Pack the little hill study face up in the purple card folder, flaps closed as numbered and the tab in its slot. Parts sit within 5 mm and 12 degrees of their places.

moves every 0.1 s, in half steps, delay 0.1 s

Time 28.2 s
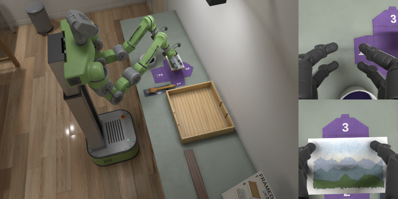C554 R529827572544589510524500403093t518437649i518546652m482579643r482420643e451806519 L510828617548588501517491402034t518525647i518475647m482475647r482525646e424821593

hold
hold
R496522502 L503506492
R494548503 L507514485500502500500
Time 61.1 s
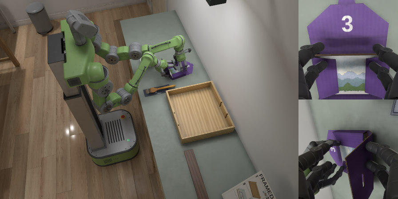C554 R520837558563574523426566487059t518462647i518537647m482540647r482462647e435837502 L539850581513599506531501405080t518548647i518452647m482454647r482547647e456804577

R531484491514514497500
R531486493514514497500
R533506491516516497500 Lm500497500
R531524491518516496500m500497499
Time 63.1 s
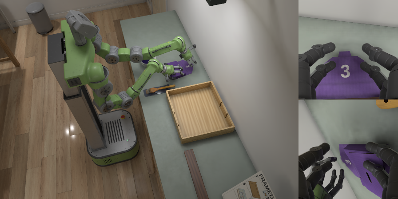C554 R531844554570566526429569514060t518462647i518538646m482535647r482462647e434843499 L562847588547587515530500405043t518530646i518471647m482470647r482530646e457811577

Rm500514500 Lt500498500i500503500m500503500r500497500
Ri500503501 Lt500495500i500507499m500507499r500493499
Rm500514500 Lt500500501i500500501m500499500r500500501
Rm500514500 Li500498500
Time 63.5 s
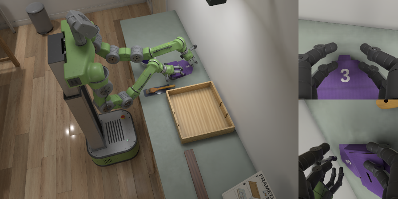C554 R531844554570566526429569514062t518462647i518539647m482536647r482462647e434843499 L562847588547587515531500405032t518525646i518477646m482477646r482524646e457811577

Ri500501500m500515500 Lm500496501r500503501
L498500502t500501500i500498500
Rm500515500
hold
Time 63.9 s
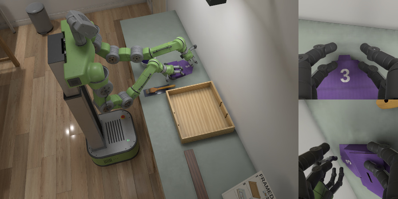C554 R531844554570566526429569514062t518462647i518539647m482536646r482462647e434843499 L562848588547587515531500405038t518527647i518473646m482473647r482527647e457811577

Ri500500499m500516500
hold
Ri500499500 L488498501498500502500
Rm500517500 L470492501494498505500
L454488500491496507500
Ri500499500 L444486501489496509500
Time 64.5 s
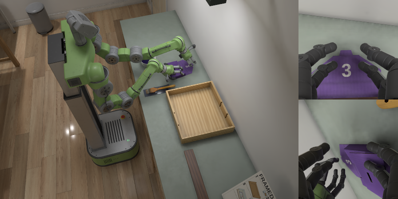C554 R531844554570566526429569514061t518462647i518539647m482537646r482462647e434843499 L557846588545588513532498405038t518527647i518473646m482473647r482527647e454813578

L438486501489496511500
L436484501489496513500
Ri500499500m500518500 L440488499489496513500
L446496498491496509500
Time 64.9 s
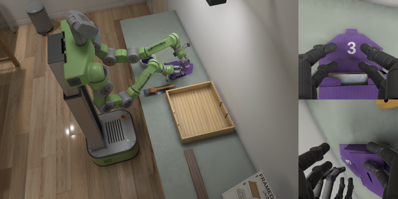C554 R531844554570566526429569514061t518462647i518539647m482537646r482462647e434843499 L544844587538592507535493407038t518527647i518473646m482473647r482527647e449815579

Re500500500 L456506496493498507500e482518504
L472514496e486518501
Ri500499500m500519500 L486518497e490512499
L494516498e494508500
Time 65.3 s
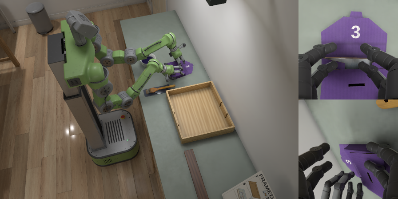C554 R531844554570566526429569514061t518462647i518538647m482537647r482462647e434843499 L538846586535594504536491407038t518527647i518473646m482473647r482527647e445818580

L496512502e496506500
R496508502498500502500 L498506506e498504502
Ri500498500 L497502508m500499500e498502504
L495500508e498502504
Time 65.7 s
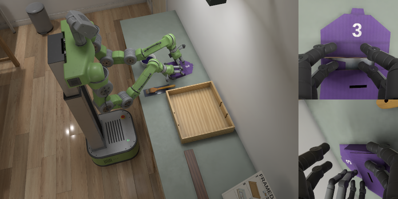C554 R531844554570567526429569515060t518462647i518538647m482538647r482462647e434842499 L537848587535594504536491407038t518527647i518473646m482475646r482527647e444819580

L496496506e498500502
L498490502m500497501e502496500
L502484500m500496501e506490500
L506480500e510486501
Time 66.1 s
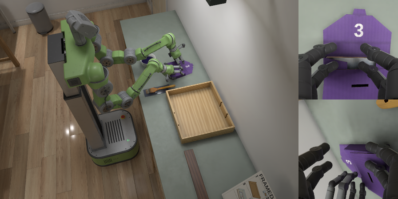C554 R531844554570567526429569514059t518462647i518537647m482538647r482462647e434842499 L537846588535594504536491407038t518527647i518473646m482473647r482527647e444818580

Ri500501500 L518482503500500498500m500499500e518482501
L534488507502500498500m500501500e526480502
Re500502500 L548496506504500494500e534484499
L558504505509500491500
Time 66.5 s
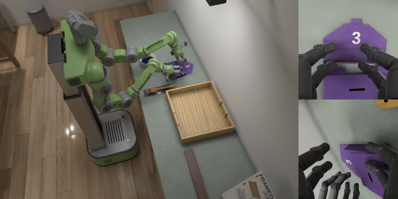C554 R531844554570567526429569514059t518462647i518537647m482538647r482462647e434842499 L544844589536593506536492407038t518527647i518473646m482472647r482527647e450814581

Ri500501500 L562510503513498487500
L562512501513498487500
Ri500501500 L560512501513500487500
L554510502511500487500
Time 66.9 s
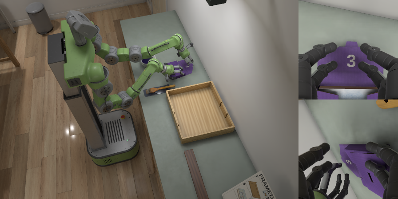C554 R531844554570567526429569514060t518462647i518538647m482539647r482462647e434842499 L559847590543589515536498407038t518527647i518473646m482473647r482527647e456811579

L538508501509500489500
Ri500501500
L504500500
Rm500517500
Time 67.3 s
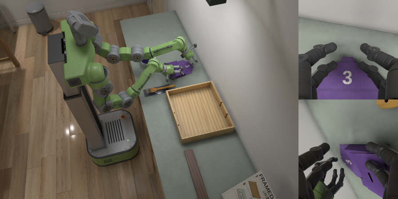C554 R531844554570567526429569514060t518462647i518538647m482539647r482462647e434842499 L562848590546587518536500407038t518527647i518473646m482473647r482527647e458811578

hold
Ri500501500m500516500 L488498501502500504500
L470494501503500510500
L453492504507498515500
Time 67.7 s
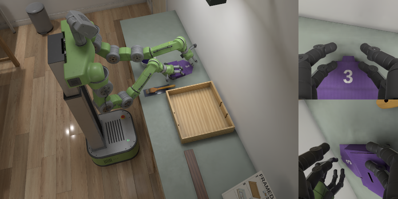C554 R531844554570567526429569514060t518462647i518538647m482539647r482462647e434842499 L559847590543588519536503407038t518527647i518473646m482473647r482527647e457811577

L443492505508498519500
Ri500501500 L439492505508498523500
L437490505508498525500
L440492503508498523500
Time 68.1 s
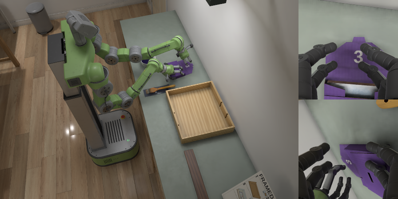C554 R531844554570567526429569514060t518462647i518538647m482539647r482462647e434842499 L546845591529592525536514408038t518527647i518473646m482473647r482527647e454810576

L442494501508498521500
Rm500515500 L448502500506498519500
L462508497
L476514496
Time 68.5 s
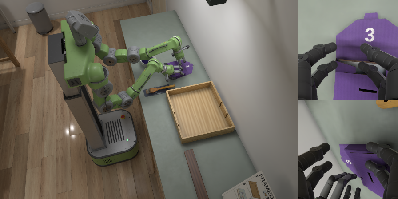C554 R531844554570567526429569514060t518462647i518538647m482539647r482462647e434842499 L537846591520594528535520409038t518527647i518473646m482473647r482527647e451811575

L488518497
L494514501
L495508508
Ri500501500 L495502514
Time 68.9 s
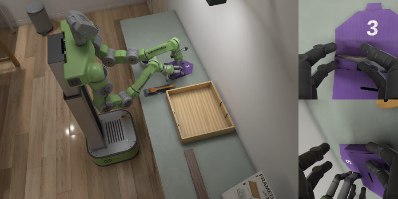C554 R531844554570567526429569514060t518462647i518538647m482539647r482462647e434842499 L535849591519594528535520409038t518527647i518473646m482473647r482527647e450813575

Rm500514500e498500500 L495500514e501508506
L493498513e501508506
L493498513
L497498508
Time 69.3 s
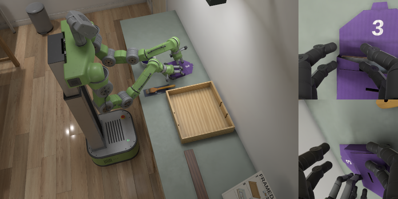C554 R531844554570567526429569515060t518462647i518538647m482539647r482462647e434842499 L534849594519594528535520409038t518527647i518473646m482473647r482529647e449814576

L500496494r500498499
L509490489r500497499
L517484489
L529484494500500498500r500499500
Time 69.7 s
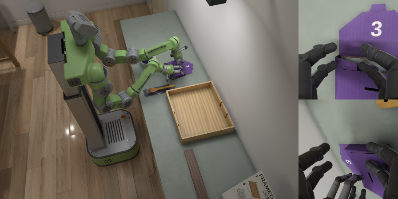C554 R531844554570567526429569514060t518462647i518538647m482539647r482462647e434842499 L537846592519594528535520409038t518527647i518473646m482473647r482526646e451812576

Rm500513500 L540486497497500492500r500501500
L550494498493502483500r500501500
L556500497492502477500
L561506495492502475500
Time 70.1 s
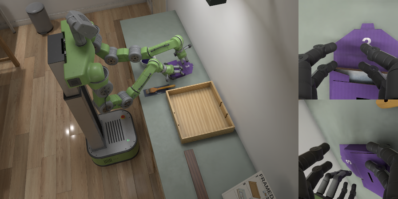C554 R531844554570567526429569514060t518462647i518538647m482539647r482462647e434842499 L547846592528593525536514408038t518527647i518473646m482473647r482527646e455810576

L563506493490502473500
L559508493490502475500
L551508494492502477500
Rm500512500 L536504497496502482500
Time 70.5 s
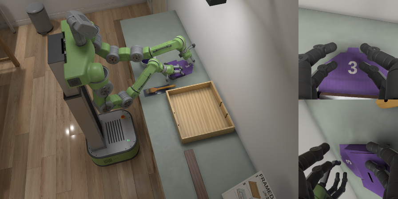C554 R531844554570567526429569514060t518462647i518538647m482539647r482462647e434842499 L560847591543588519537502407038t518527647i518473646m482473647r482527646e458810577

L518502499
hold
hold
hold
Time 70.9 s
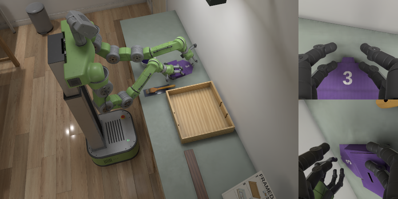C554 R531844554570567526429569514060t518462647i518538647m482538647r482462647e434842499 L562847591547586518536500407038t518527647i518473646m482473647r482527646e458811578

L502508500t500494500i500505500m500506500r500495500
L508516503498502500500
Rm500512500 L510518505i500505500
L508518505t500497499m500503499
